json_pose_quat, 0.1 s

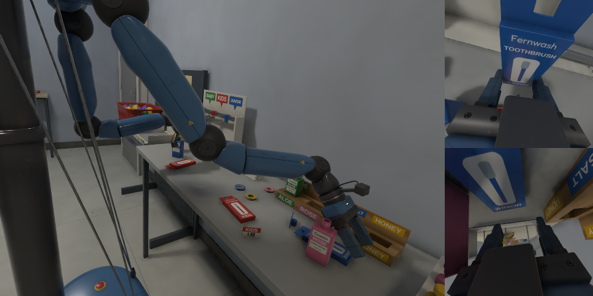R 490 -699 52, -1 -71 -71, 100 -1 0, 62. L 578 92 103, 79 -12 -61, -10 -99 8, 55. Base. Camera -127 -775 421, 68 68 -28, 72 -68 10
{"right": {"position": [0.490, -0.699, 0.052], "rotation": [0.268, 0.658, 0.649, -0.272], "gripper": 0.062}, "left": {"position": [0.578, 0.092, 0.103], "rotation": [0.057, 0.896, -0.025, 0.440], "gripper": 0.055}, "base": [0.000, 0.000, 0.000]}

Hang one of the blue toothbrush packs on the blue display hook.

{"left": {"position": [0.588, 0.101, 0.104], "rotation": [0.035, 0.885, -0.056, 0.461], "gripper": 0.052}}
